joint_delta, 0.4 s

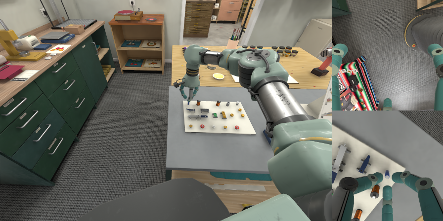R joints 94 32 -114 53 133 -90 63, 635 -330 61, 0 0 -100, 95 -32 0, 19, tips 0 -18 146, 15 9 146, -15 8 147. L joints 4 135 5 100 -79 109 -115, 336 444 397, 0 0 -100, 0 -100 0, 142, tips 0 82 147, 71 -41 147, -71 -41 147. Torso joints 407. Base. Head -18 45. Camera 103 -24 565, 67 -22 -71, -31 -95 0

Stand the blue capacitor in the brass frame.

R498501501501496504497501t500500500i500500500m500500500 L499500500499500500500500 B500500500 E501500
